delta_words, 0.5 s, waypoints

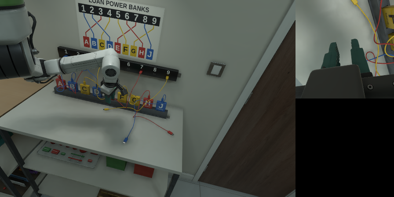R -136 520 693, -8 96 27, 41 -21 89, 24. Base. Camera 1549, 7 58 81, 99 -13 0

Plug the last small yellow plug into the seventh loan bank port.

R left 35 down 91 away 66 tipnear 2 ccw 29 tipright 3 B500500500
